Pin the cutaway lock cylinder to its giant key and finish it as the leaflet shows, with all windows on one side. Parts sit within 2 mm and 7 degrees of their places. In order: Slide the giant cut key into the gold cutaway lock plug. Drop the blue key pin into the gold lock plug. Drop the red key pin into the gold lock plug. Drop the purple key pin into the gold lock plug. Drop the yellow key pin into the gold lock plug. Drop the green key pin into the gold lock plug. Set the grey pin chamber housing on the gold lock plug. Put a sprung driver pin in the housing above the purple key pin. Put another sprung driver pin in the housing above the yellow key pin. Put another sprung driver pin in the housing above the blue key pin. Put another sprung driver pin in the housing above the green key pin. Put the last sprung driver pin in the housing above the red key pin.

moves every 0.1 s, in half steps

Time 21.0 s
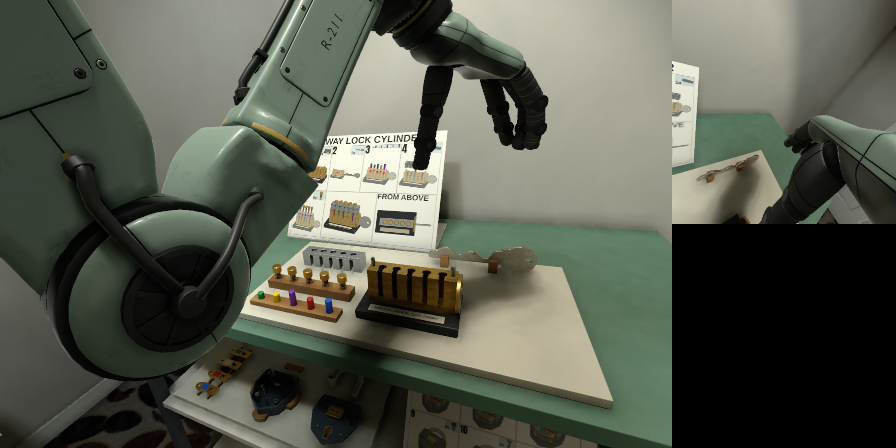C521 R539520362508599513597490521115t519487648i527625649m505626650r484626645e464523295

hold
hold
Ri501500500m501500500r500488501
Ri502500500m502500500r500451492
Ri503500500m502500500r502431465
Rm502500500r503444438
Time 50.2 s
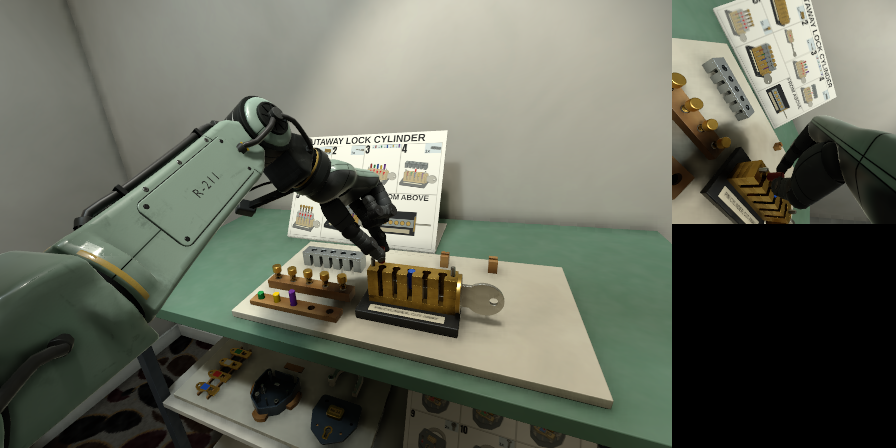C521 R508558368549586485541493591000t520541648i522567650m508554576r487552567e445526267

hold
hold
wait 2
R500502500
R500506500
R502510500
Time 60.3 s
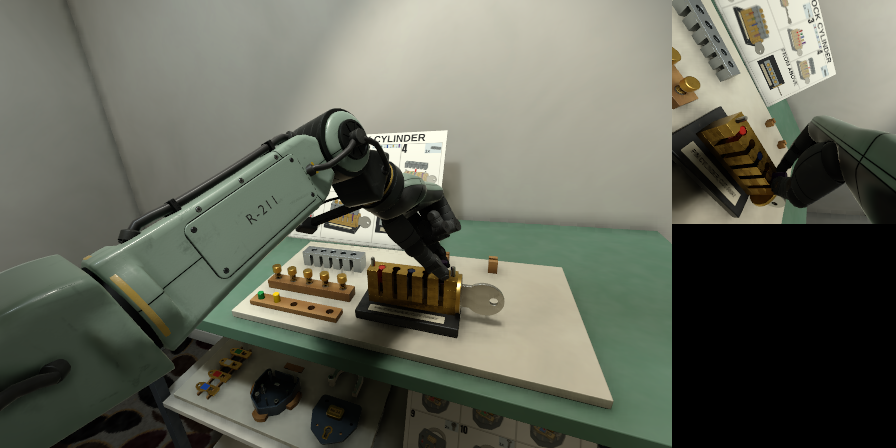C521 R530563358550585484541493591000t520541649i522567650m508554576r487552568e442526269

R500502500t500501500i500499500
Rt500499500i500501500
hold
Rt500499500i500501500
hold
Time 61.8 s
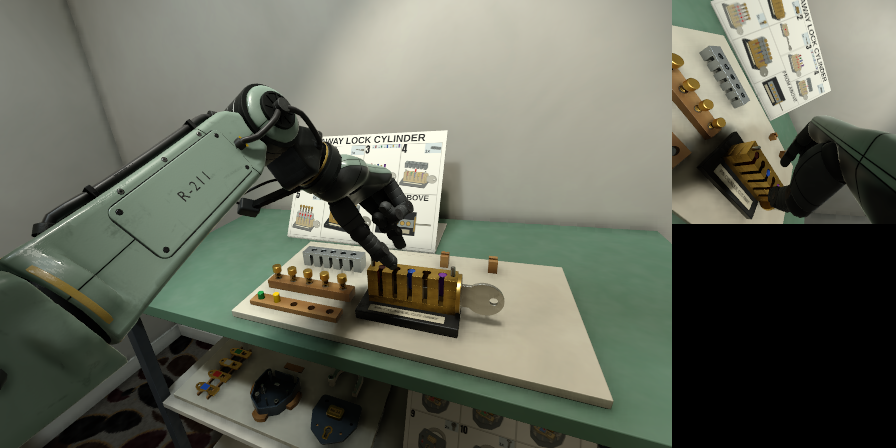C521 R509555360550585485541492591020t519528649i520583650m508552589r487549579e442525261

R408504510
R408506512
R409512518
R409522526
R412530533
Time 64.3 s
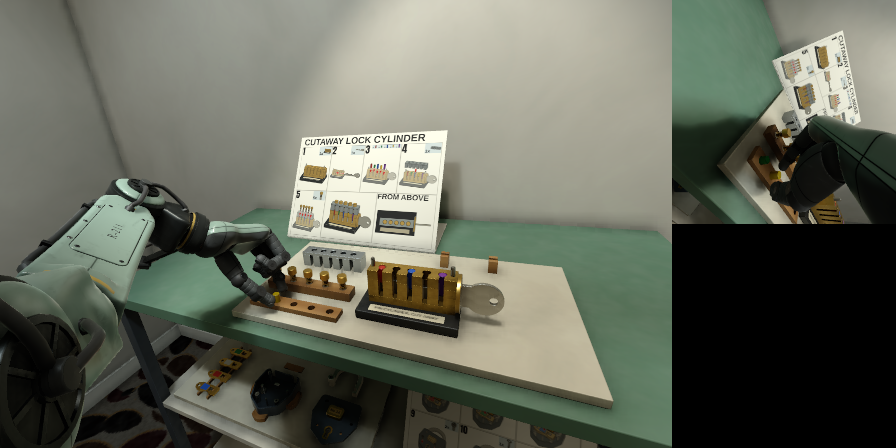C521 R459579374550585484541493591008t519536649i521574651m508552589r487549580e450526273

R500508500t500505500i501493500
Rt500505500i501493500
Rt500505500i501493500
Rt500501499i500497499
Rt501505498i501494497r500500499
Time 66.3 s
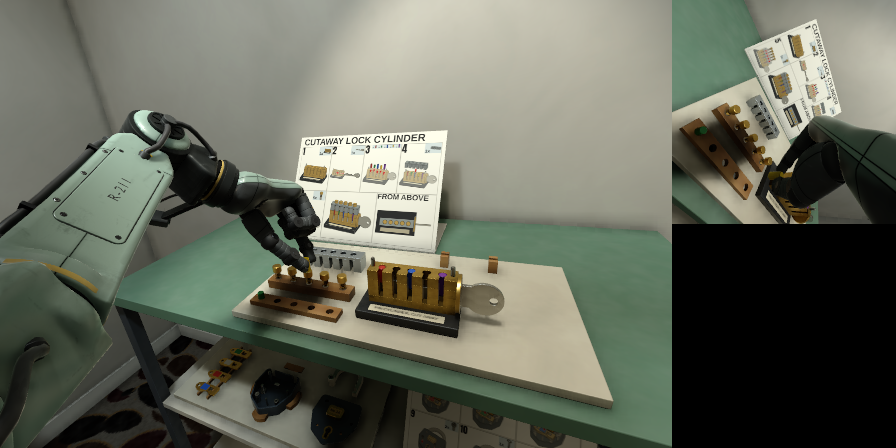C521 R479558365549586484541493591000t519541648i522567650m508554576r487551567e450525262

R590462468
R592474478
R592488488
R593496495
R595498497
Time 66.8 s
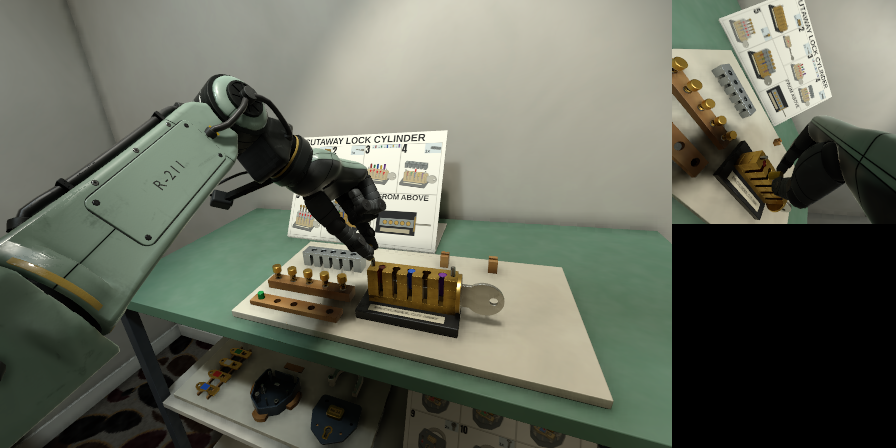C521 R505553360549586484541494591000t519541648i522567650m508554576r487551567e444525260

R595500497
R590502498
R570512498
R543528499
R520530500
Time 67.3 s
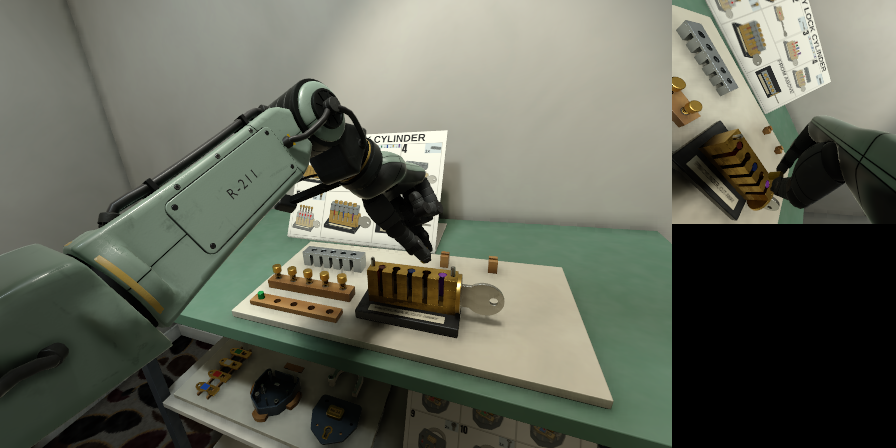C521 R523556360549586484541493591000t519542648i522567650m508554576r487551567e443526268

R506522501
R500512502
R500506502
hold
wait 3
R500502500
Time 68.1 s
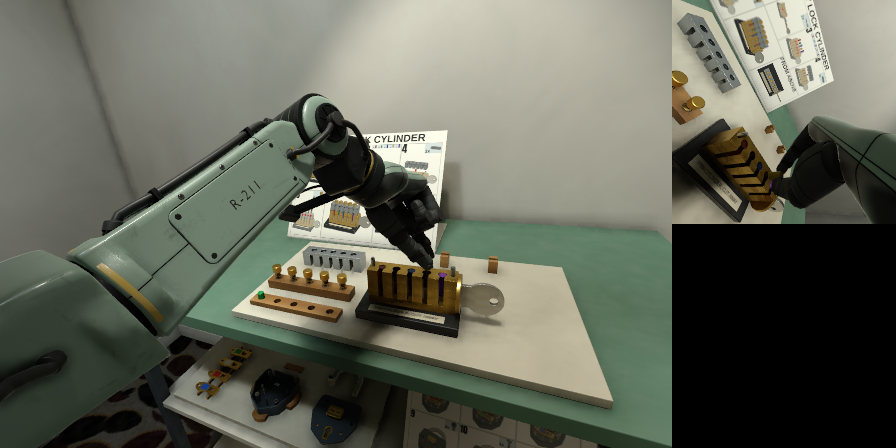C521 R524559360549585484541493591000t519542648i522567650m508554576r487551567e443526268

R502504502
R502508502
R500508502
R500510500t502510497
R500510500
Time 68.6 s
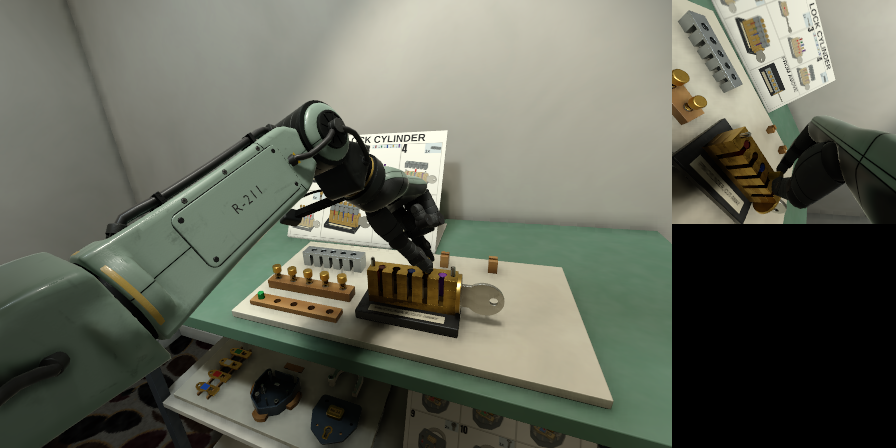C521 R524561360549586484541493591000t519542648i522567650m508554576r487551567e443526268

R500508500
R500506500
R500506500
hold
hold
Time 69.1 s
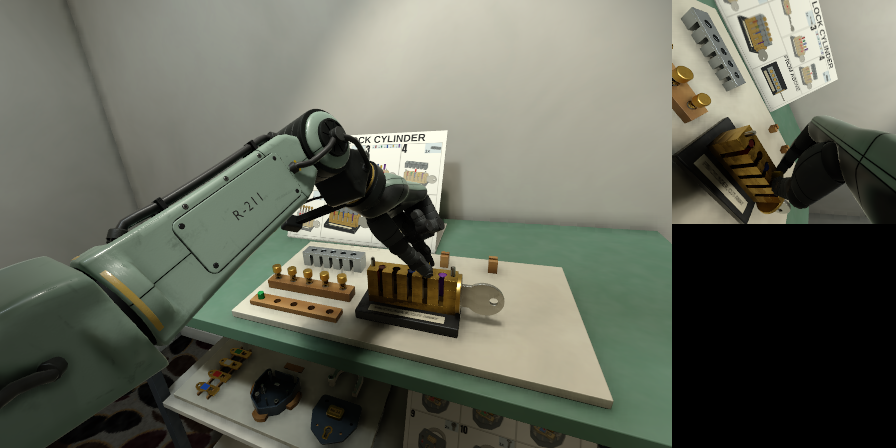C521 R524563360549585484541493591000t519542648i522567650m508554576r487551567e442526268

hold
R500502500t501505499i500495499
Rt499500500i500499500
Rt500499500i500501500
hold
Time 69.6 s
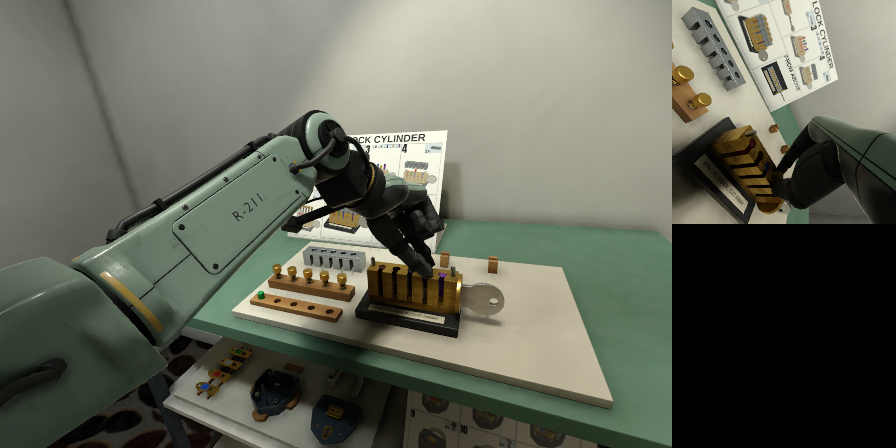C521 R524563360549585484541493591002t519540649i522569651m508554576r487551567e442526268

Rt500499500i500501500
hold
Rt501495499i500505499m500500501r500500501
R500498500t501492500i499510499m500500502r500498506
R498484500t500490500i498513500m500499508r500497508
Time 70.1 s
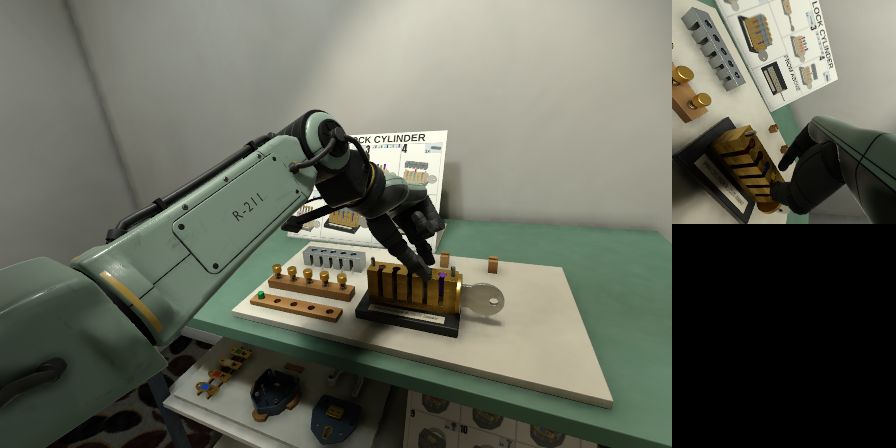C521 R524563360549585484541493591009t520535648i521574650m508554577r487551569e442526268

R494470501m500499506r500497508
R477466501t500497500m500497506r500499506
R455470501m500498505r500500504
R428482502
R409496504
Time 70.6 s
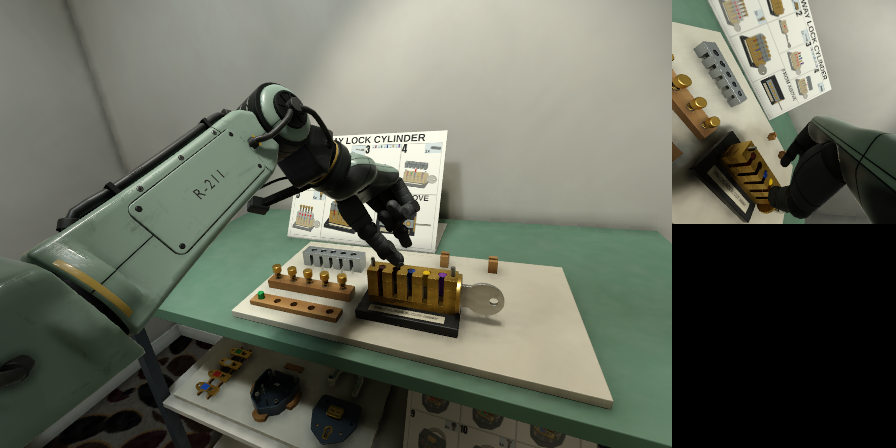C521 R512555361550585484541493591019t519529648i520583650m509550587r487548579e442525264

R403502503m499501502r500500501
R405502503
R408506510
R409512516m500501501
R407520524m500501501
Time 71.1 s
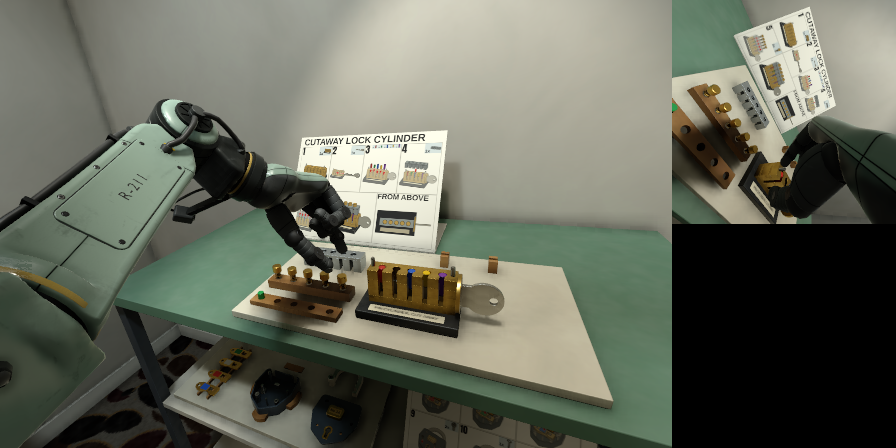C521 R486557363550585485541492591019t519529648i520583650m508551589r487548580e448525258

R408528532m500501501
R408532540
R408534542
R410536543
R414536540
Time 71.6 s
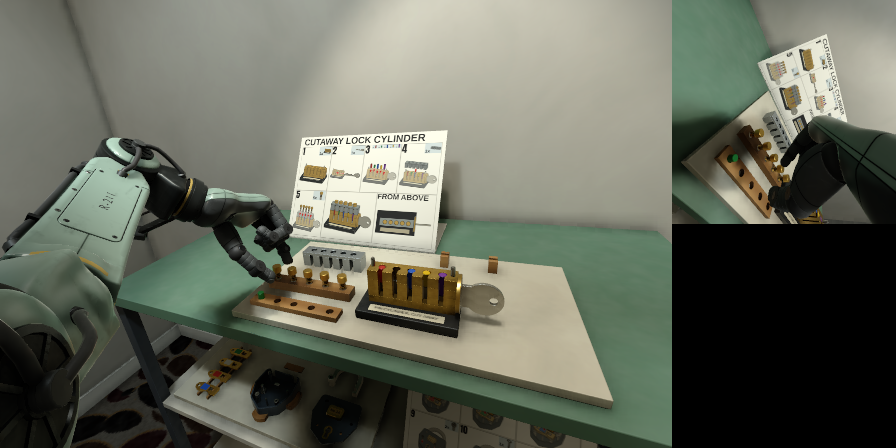C521 R460566374550585484541492591020t519529648i520583650m508552589r487548580e450526271

R428538532
R453542521
R477540512
R493526505
R498512500
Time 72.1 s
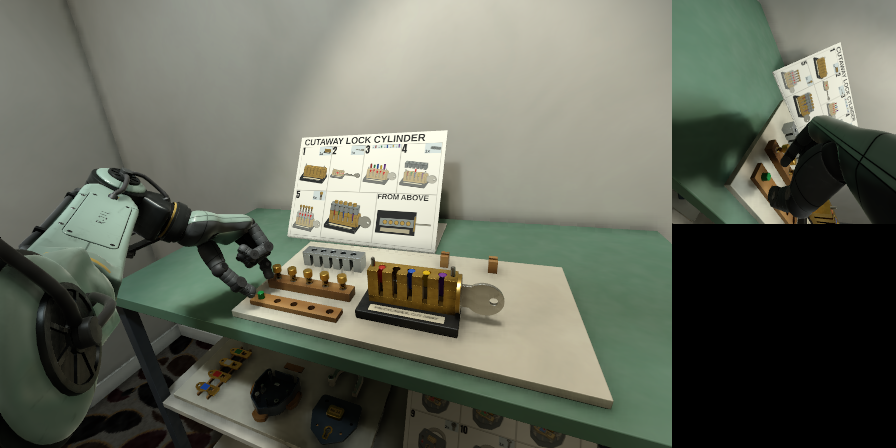C521 R451575378550585484542493591020t519529648i520583650m508552589r487548580e447526279

R500504500
hold
hold
R500500500
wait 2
R498512500t500502500i500496500
R498524500t500504500i501494500
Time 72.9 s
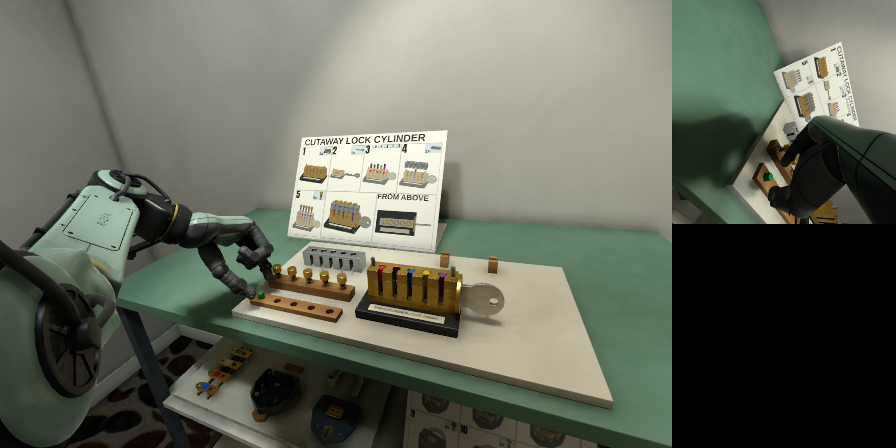C521 R451576378549585484541493591019t519529648i520583650m508552589r487548580e447526279

R498522500t500504500i501494500
R500514500t500504501i501494500
R500508500t500503500i500494500
Rt500504500i500494500
Rt500505500i501494500
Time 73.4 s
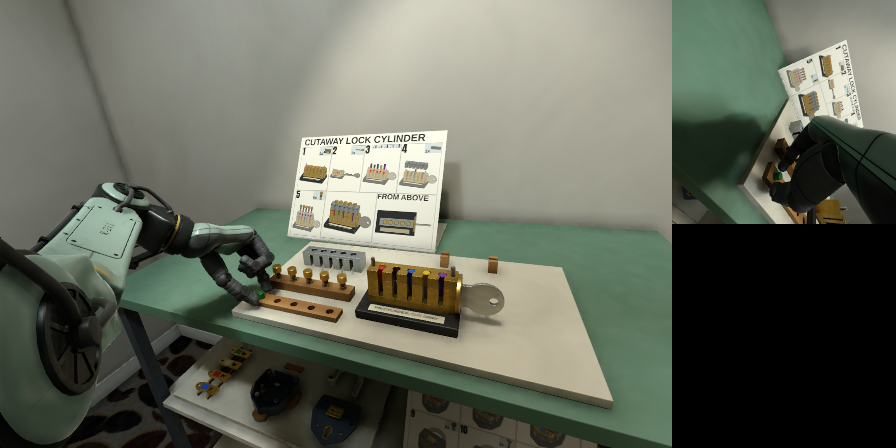C521 R451580378550585484541493591008t520535649i521573651m508552589r487548580e447526279

Ri501494500
Rt500505500i501494500
Rt500505500i501494500
Rt500502499i500497499
Rt500505498i501493497m500500498r500500498
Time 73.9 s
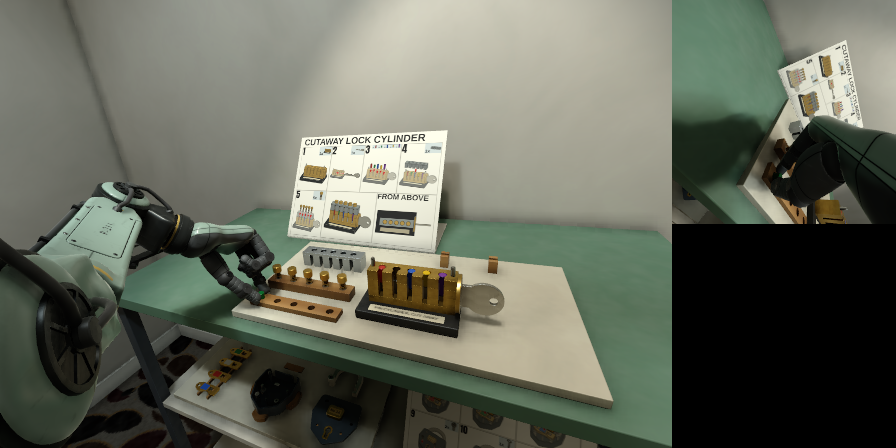C521 R451580378549585484541493591001t520540649i522567652m508552589r487548580e447526279

Rt501509497i502489495m500500496r500500496
Rt501512497
Rm500500496r500500496
R500498498m500500496r500500497
R500488500t502509497m500500496r500500497
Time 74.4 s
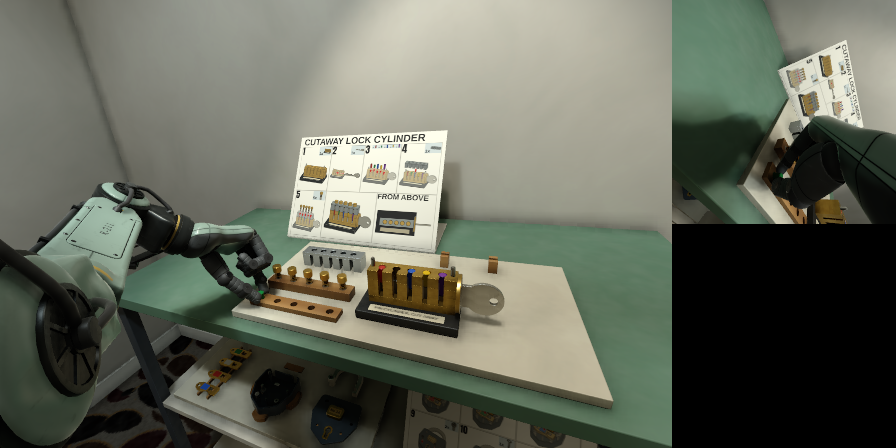C521 R451580378549585484541493591000t519541648i522567650m508552583r487548574e447526279

R500476500i501489496m500500496r500501497
R504458499
R513444495m500500496r500501497
R536446483
R561454472m500501497r500501497
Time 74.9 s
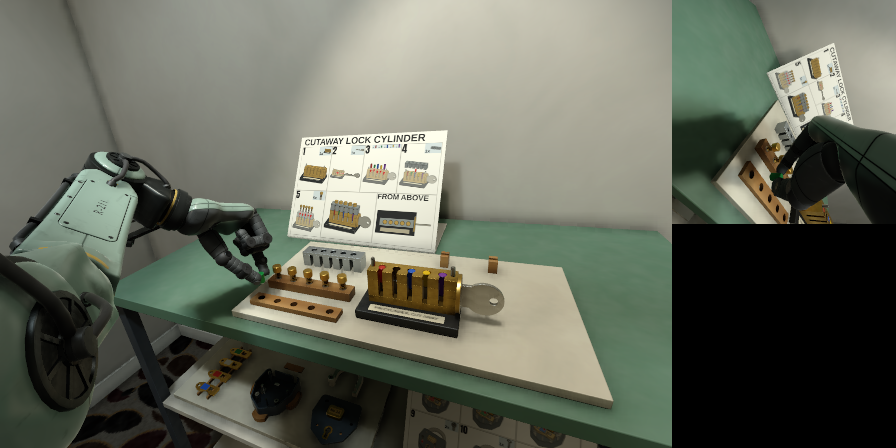C521 R453569377549586485541493591000t519540648i522566650m508552578r487549570e448526276

R579460465
R588462461
R588462459m500501499r500502499
R588464461
R588468467
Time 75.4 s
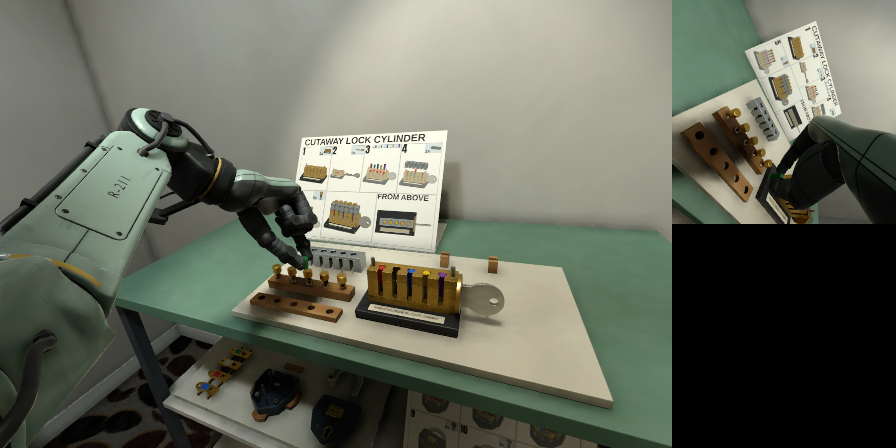C521 R478557366549586484541493591001t519540648i522566650m508554575r487552567e450525262

R591472476
R594484489
R593492503
R589498512
R583504513
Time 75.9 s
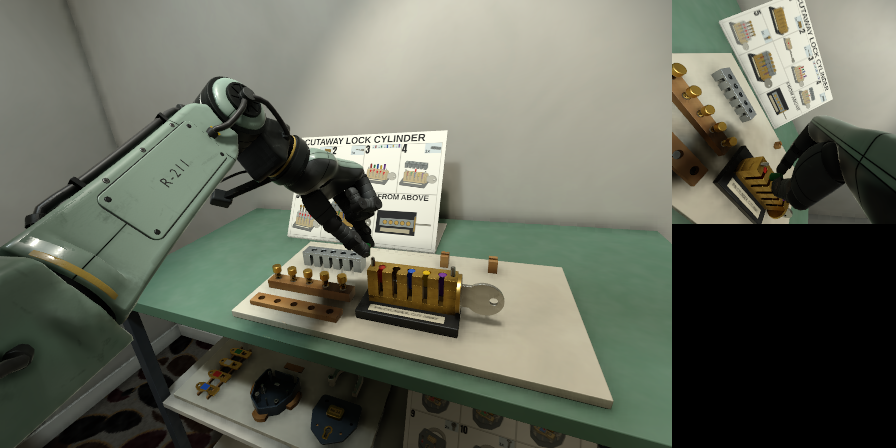C521 R504553364549586484541494591001t519540648i522566650m508554575r487552567e444525264

R561514511
R536528505
R516530503
R504520503
R498510502
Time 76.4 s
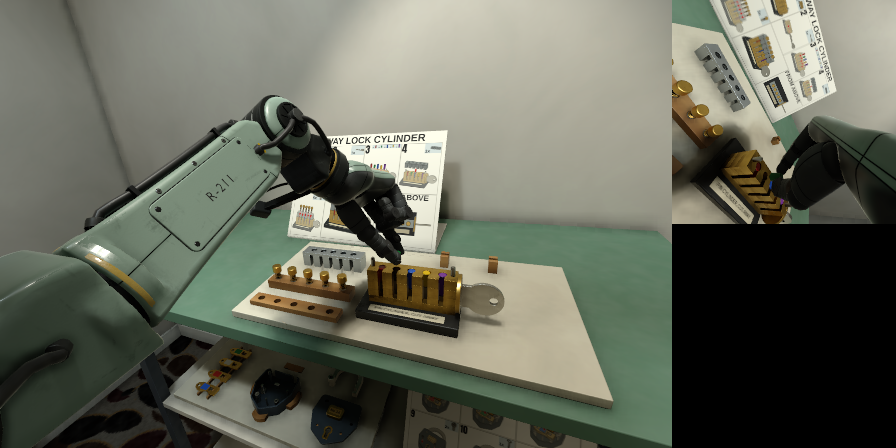C521 R513558365549586484541493591001t519540648i522566650m508554575r487552567e444526267

hold
hold
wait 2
R500502500
R502506500
R502508502
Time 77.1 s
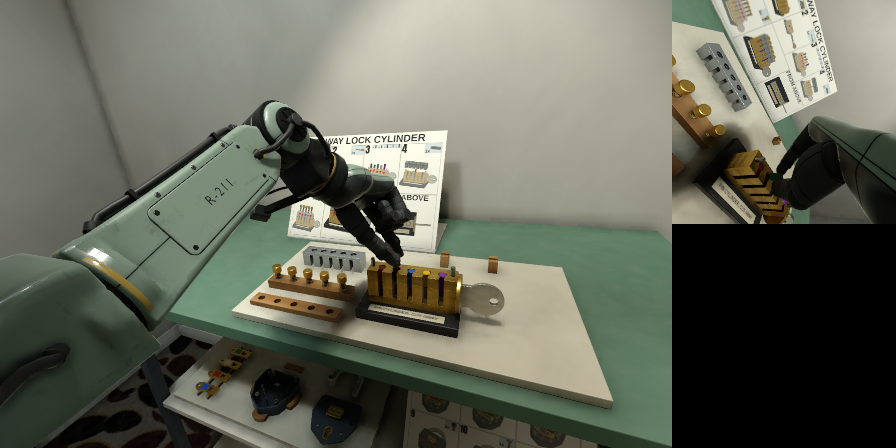C521 R513560365549585484541493591001t519540648i522566650m508554575r487552567e444526267

R500510502
R500510500
R500510500
R500508500t503510498
hold
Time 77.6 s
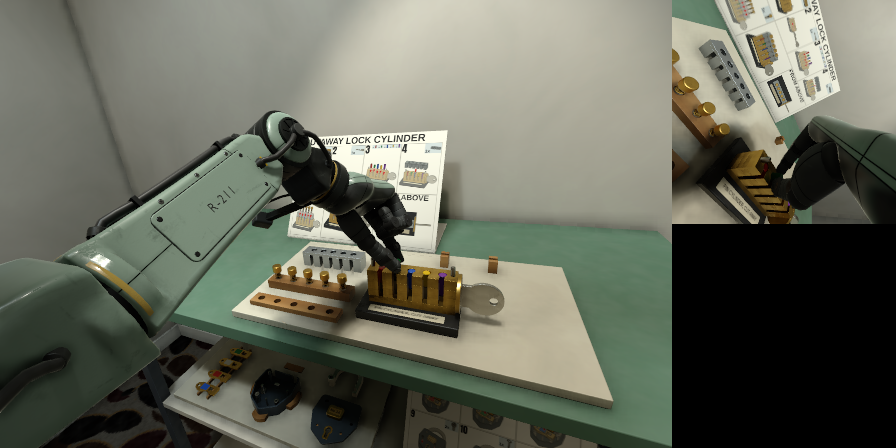C521 R513562365549585484541493591001t519540648i522566650m508554575r487552567e444526266

hold
hold
R500502500t502506498i501493498
Rt500501500i500498500
R500502500t500499500i500501500
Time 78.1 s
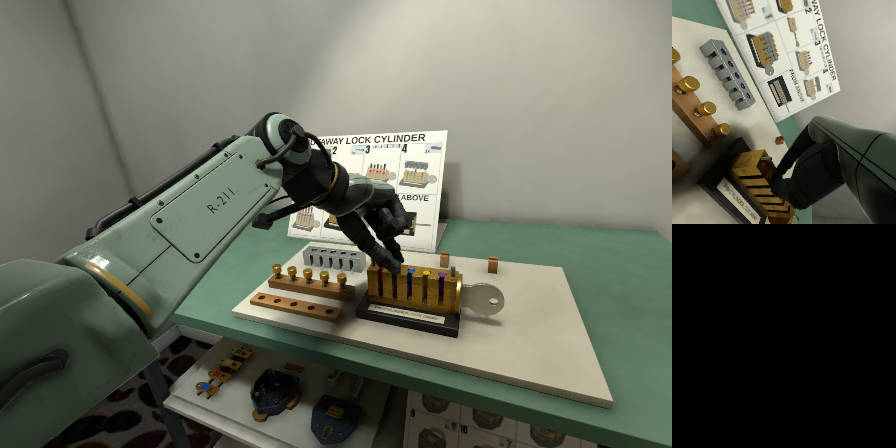C521 R513563365549585484541493591001t520540649i522566650m508554575r487552567e444526266

hold
Ri500501500
Rt500499500i500501500
Rt500496500i499504500
R500498500t500493500i499509499m500499505r500498505
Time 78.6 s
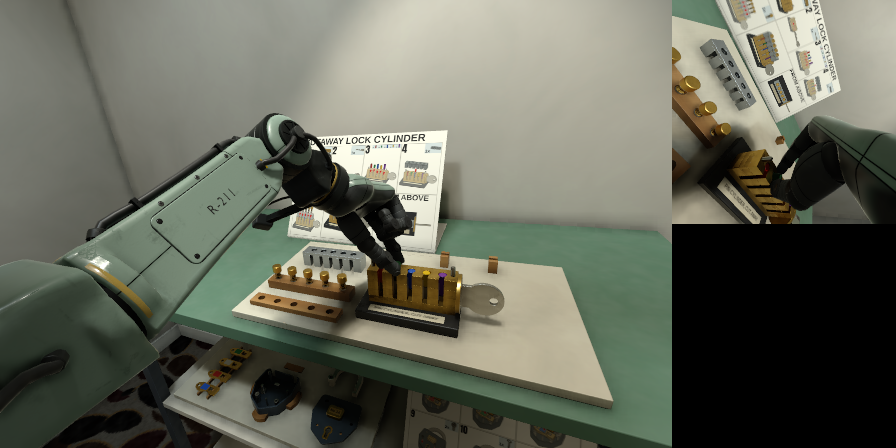C521 R513563365549585484541493591005t520537649i522569650m508554575r487552567e444526266

R500484500t500491500i498512500r500497508
R497470504t500490500i498513500m500499509r500497508
R488466520t500490500i499512500m500500505r500499506
R478470538t500489500i499511500m500502504r500500504
R465482560498500498500t500490500i500510500m500500503r500500503
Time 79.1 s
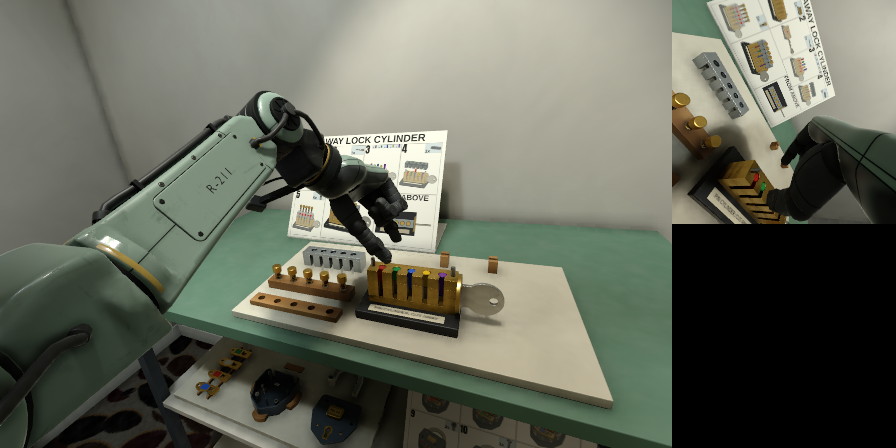C521 R511556370550585484541493591030t519522649i520588650m508554585r487549578e446526270

R453496580499500496500t500494500m500500503
R447502587499498496500t500498500m500499504
R445504587498498498500t500501500
R446514585498500498500
R449526581499500496500
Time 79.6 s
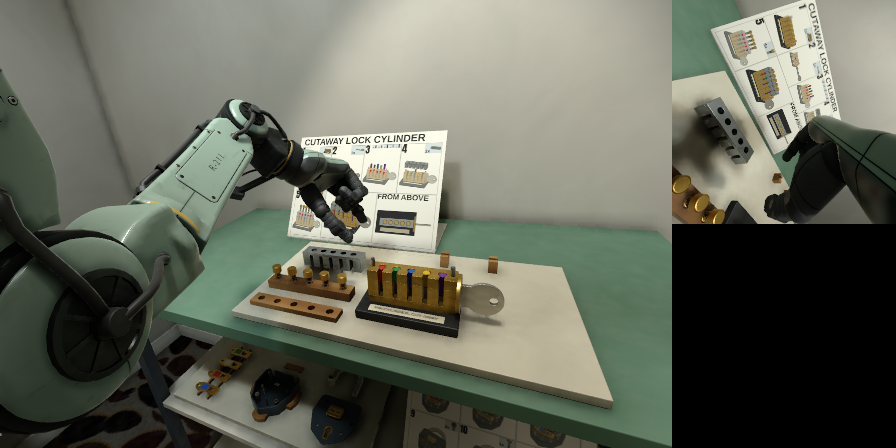C521 R497557393553583483541493591037t519517649i520595650m508553590r487549579e449525289

R454542572498498498500
R463554560500498498500
R476554538
R488546518
R497532505
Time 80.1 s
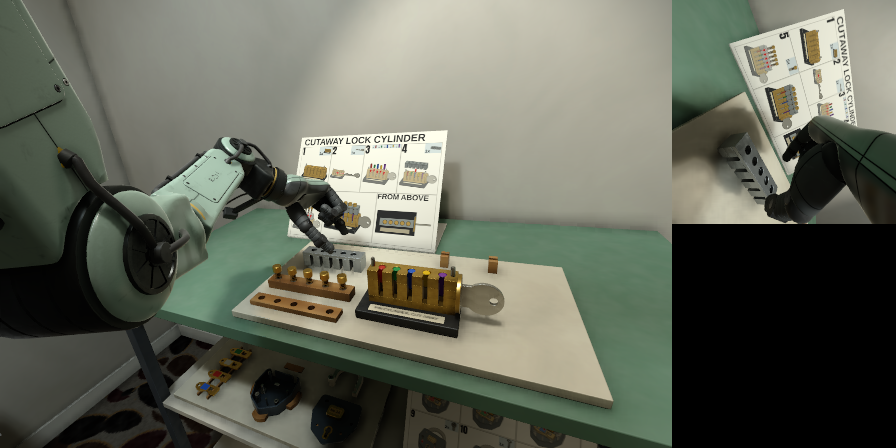C521 R488570407555581482540492591037t519518649i520595650m508553590r487549579e448523302

R500518500500498502500
hold
hold
hold
hold
hold
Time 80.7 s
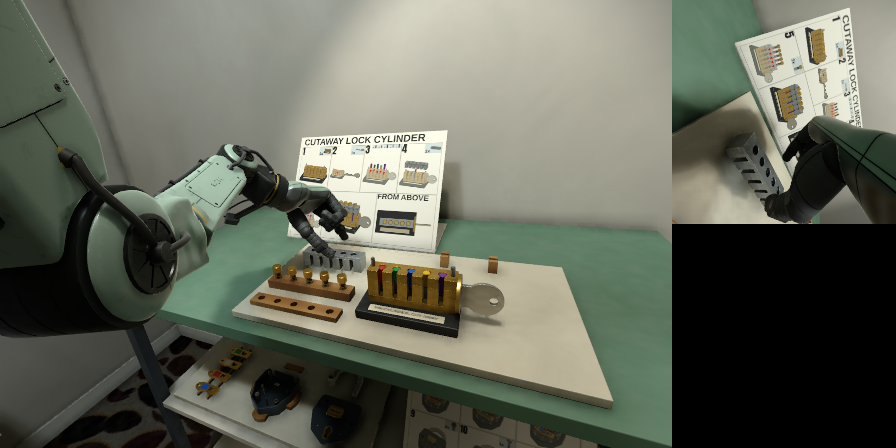C521 R488572407555582483540493592037t519518649i520595650m508553590r487549579e448523302

R498510500t500504500i500496500
R498522500t500505500i500495500
R498528500t500505500i500495500
R500526500t500504500i500494500
R500518500t500504500i500494500
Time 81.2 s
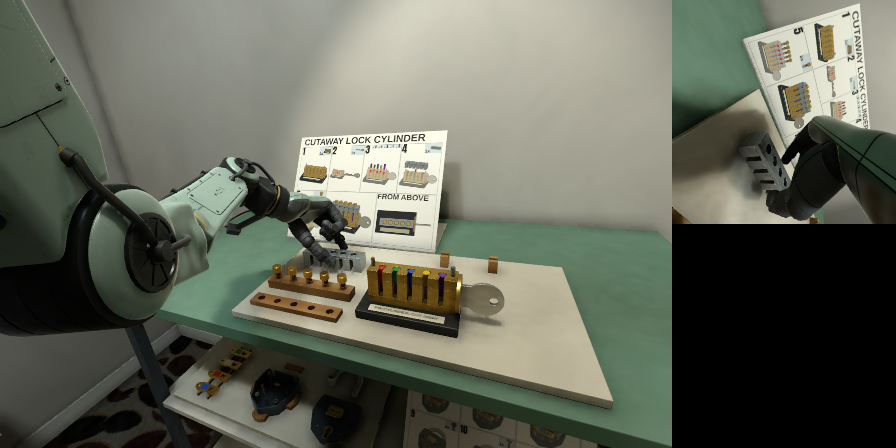C521 R488578407555582482540493592027t519524649i520587650m508553590r487549579e448523302

R500510500t500504500i500494500
Rt500504500i500494500
R500502500t500505500i500494500
Rt500505500i501494500
Rt500505500i501494500
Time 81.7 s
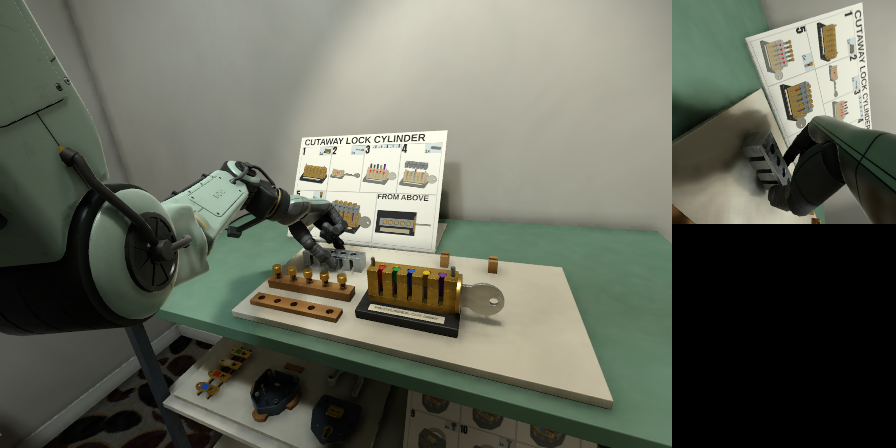C521 R488579407555582483540493592017t520530649i521579651m508553590r487549579e448523302

Rt500502500i500498500
Rt501507498i501493498m500500499
Rt501513497i502486496m500499496r500500497
Rt501518495i503481494
Rm500500496r500500496
Rt501519495i503481494m500500496r500500497
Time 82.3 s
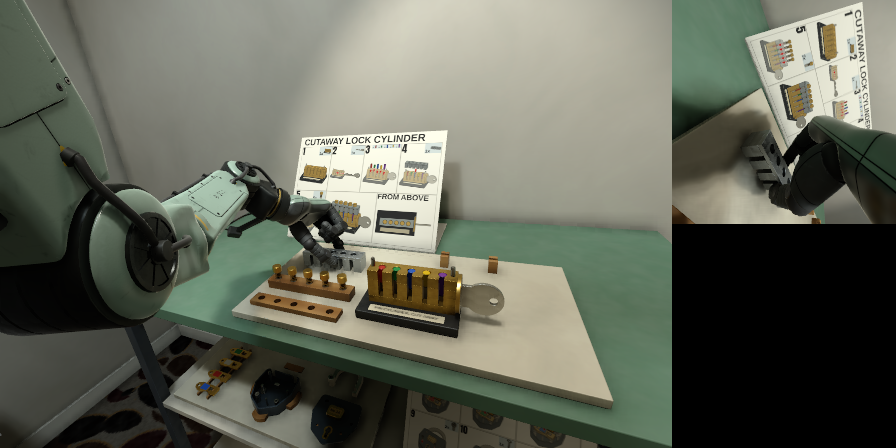C521 R488579407555582482540493592014t520532649i521577650m508553585r487549575e448523302

Rm500500496r500500497
R500498500m500500496r500500497
R500486500m500500496r500501497
R500468498m500500496r500501497
R506442491
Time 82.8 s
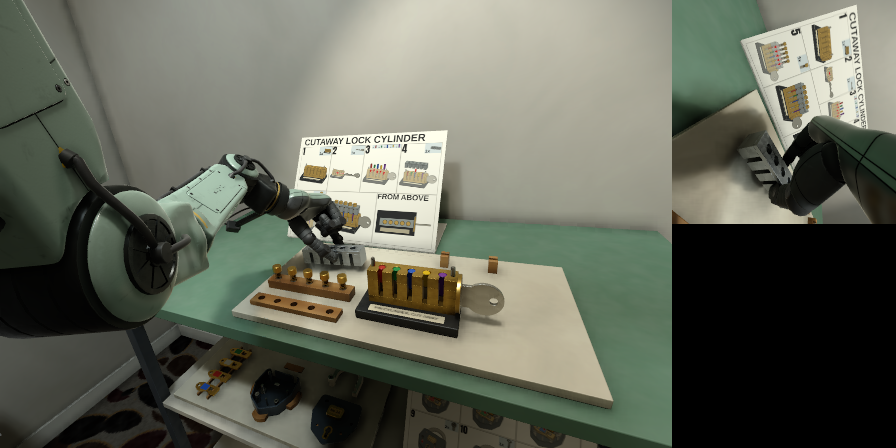C521 R488575407555582483540493592014t520532649i521577650m508553578r487550570e448523301

R512418480m500501497r500501497
R521410468502502502500
R530414453
R541426439502500502500t502518495r500501499
R549444430
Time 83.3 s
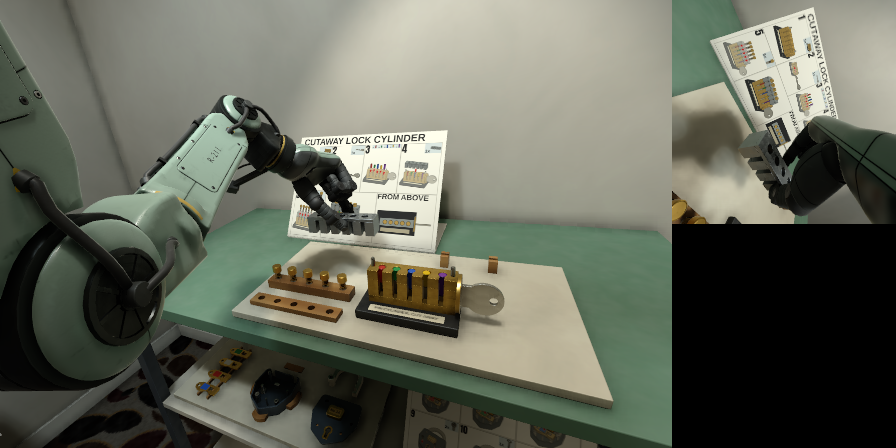C521 R496553394553583484540492591014t520532649i521577650m508554576r487551568e449525292

R559468422500500502500
R564486419499502504500
R564496417502502502500
R562498419502500502500
R559498422
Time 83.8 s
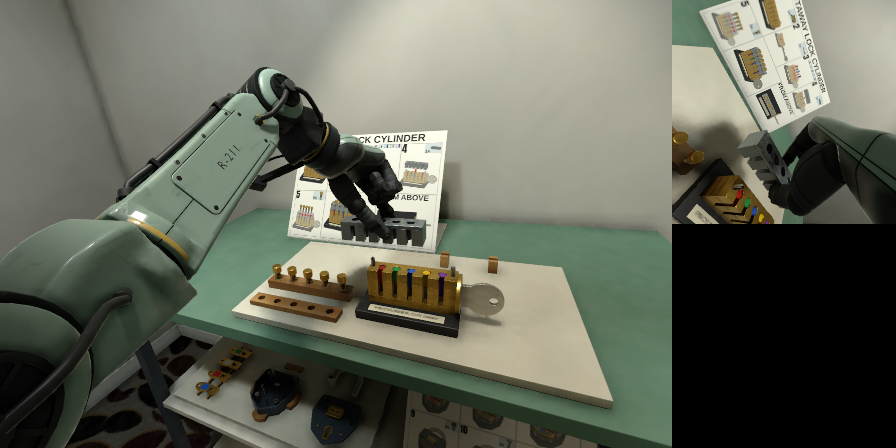C521 R513550372550585485540493591014t520532649i521577650m508554576r487551567e448526275

R553500429500502500500
R539508449500502500500
R523516468
R511516488
R503512496
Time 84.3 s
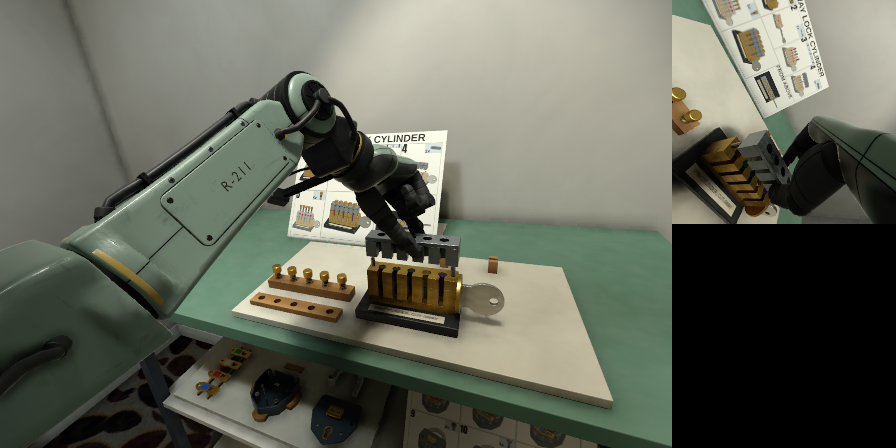C521 R521554362550586485540493591014t520532649i521577650m508554576r487551567e443526268

R498506500
hold
hold
R500498500
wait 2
R500500500
R500504502500498498500
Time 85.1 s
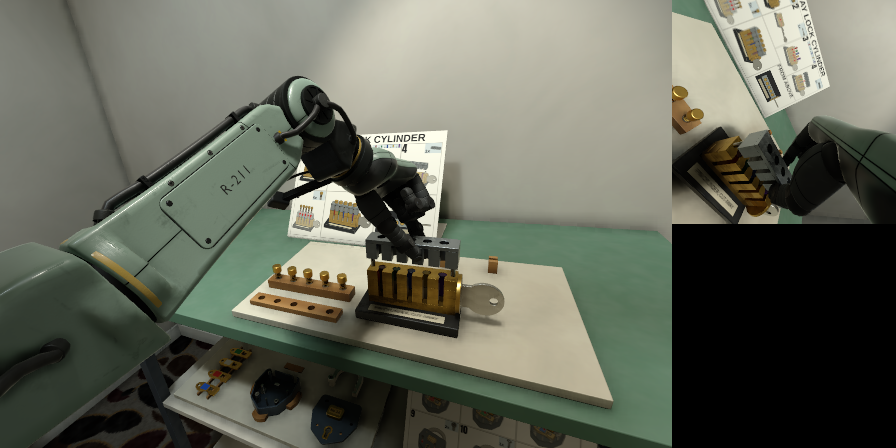C521 R521554362550585485540493591014t520532649i521577650m508554576r487551567e443526268

R498508502
R498510500
R500508500
R500508500
R500508500
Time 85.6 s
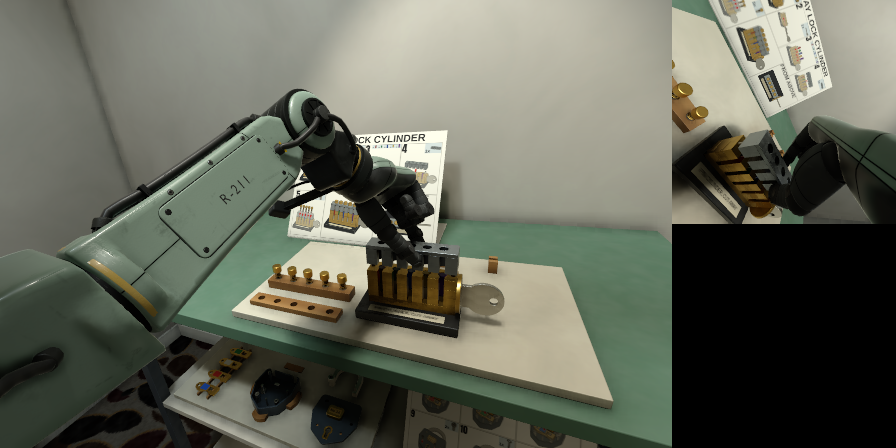C521 R521557362551585485540492591014t520532649i521577650m508554576r487551567e443526267

R500510500
R500510500
R500508500
hold
hold
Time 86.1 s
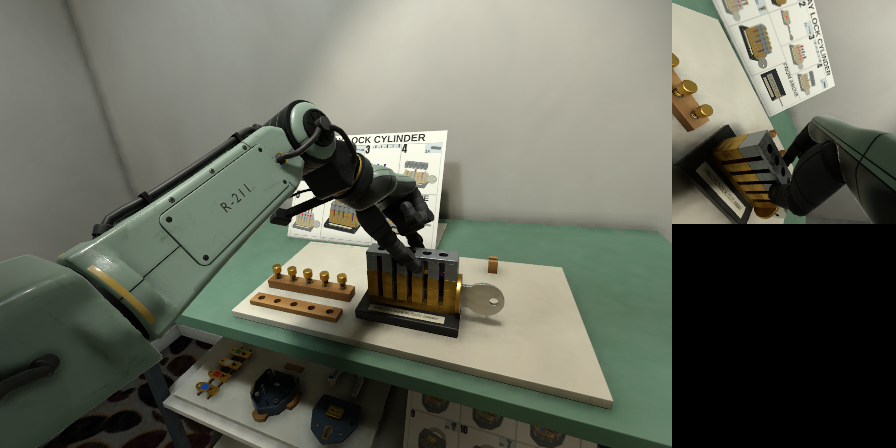C521 R521560362551585485540492591014t520532649i521577650m508554576r487551567e443526267

R500502500t501514497i502486496
Rt500505499i500495499
Rt500499500i500501500
hold
Rt500499500
Ri500501500
Rt501497500i500503500
Rt501494500i499508500m500499504r500499503
Rt500495500i499506500m500499508r500497507
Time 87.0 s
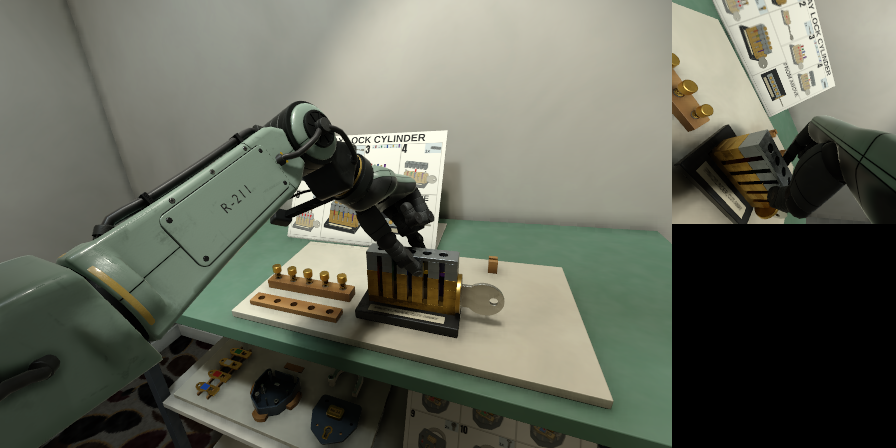C521 R521560362551585485540492591020t520528649i521581650m508553576r487551567e442526267

Rt499498500m500498509r500497508
Rt499501500m500500507r500499507
Rm500501505r500500505
R500498500m500500503
R500484500m499500502r500500502
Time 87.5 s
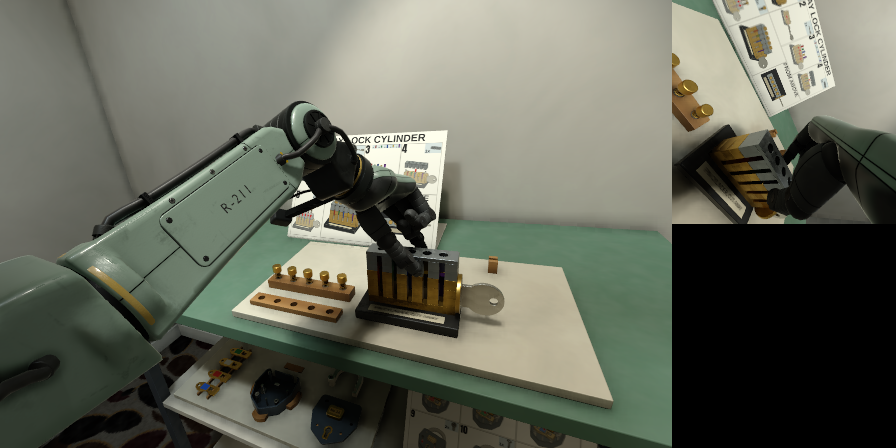C521 R521560362551585485540492591025t519525649i520586650m508552588r487548579e442526267

R496468501
R482458509m500501501
R465462519
R438478532
R416494542
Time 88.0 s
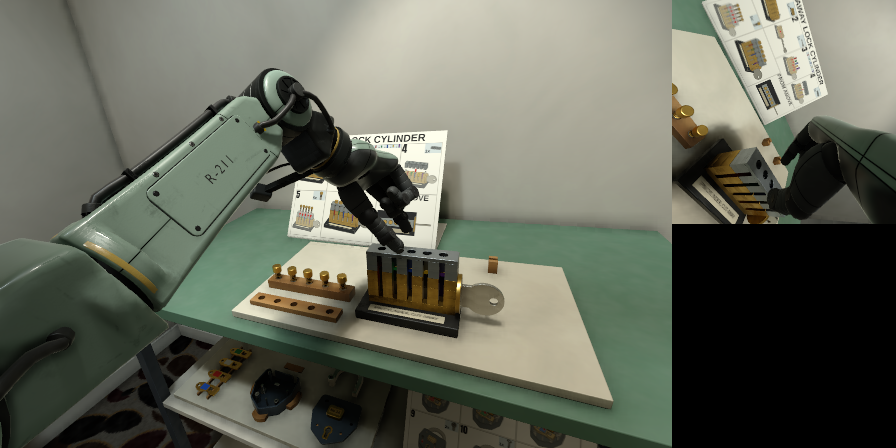C521 R513551366551585486540492591025t519526649i520586650m508553589r487548580e445526268

R409506547500502502500
R411520545
R429544536498502502500
R450566524
R473568513
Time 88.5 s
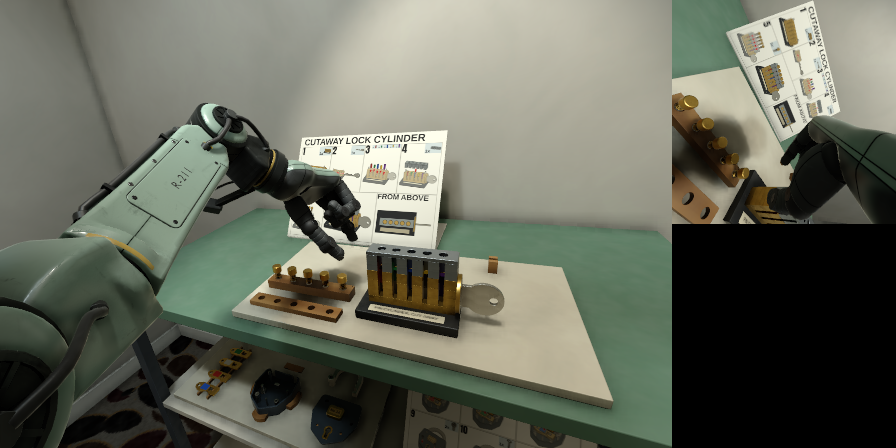C521 R492560376551585483541493591025t519526649i520586650m508553589r487548580e448526272

R489558504
R498538502
R498520500
hold
hold
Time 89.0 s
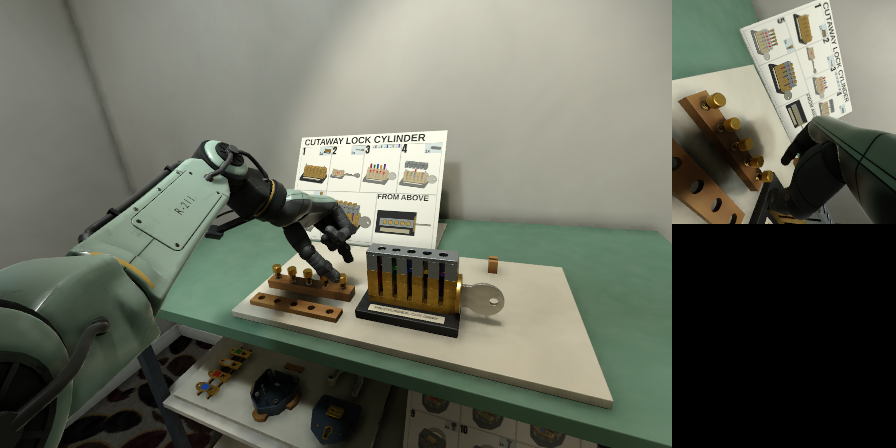C521 R490569377550585484541493591025t519526649i520586650m508553589r487548580e448526271

hold
hold
hold
R500508500t500504500i500495500
R500518500t500505500i500493500
R500522500t500505500i500493500
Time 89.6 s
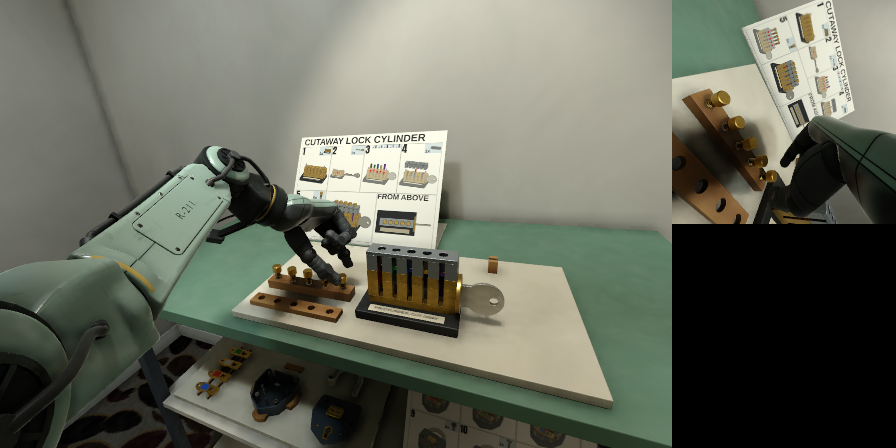C521 R490572377550585484541493591018t519530649i520581651m508553589r487548580e448526271

R500520500t500504500i501493500
R500514500t500504500i501493500
R500508500t500504500i501493500
Rt500505500i501493500
Rt500505500i501493500
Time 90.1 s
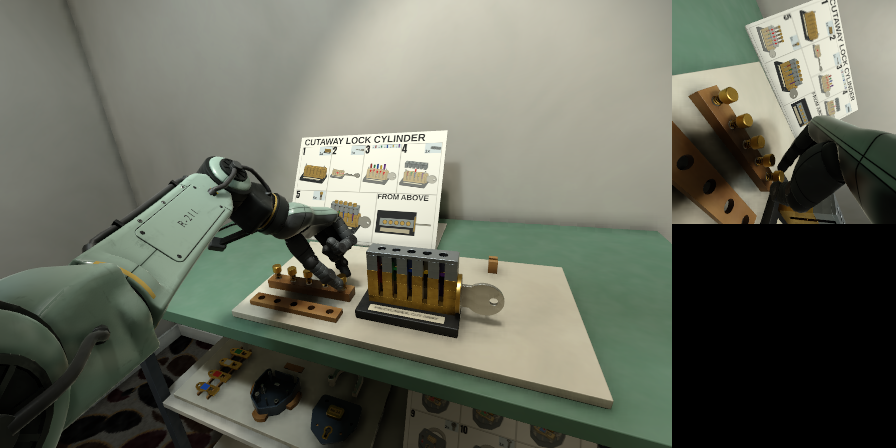C521 R490575377550585484541493591007t520536649i521571651m508553589r487548580e448526271

R500500500t500505500i501493500
Rt500503499i500495498
Rt500507498i501492497m500500498r500500498
Rt501512496i502488495m500499496r500500496
hold
